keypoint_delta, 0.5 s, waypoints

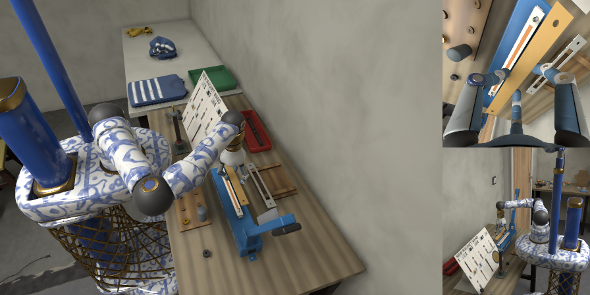R 26 745 626, 1 100 -1, 95 -1 30, 48, tips 0 -20 147, 32 20 149, -32 20 148. Base. Camera 1642, -2 69 72, 100 2 0

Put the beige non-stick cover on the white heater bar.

R483517498518499496489499488t500505498i498497500m501497500 B500500500
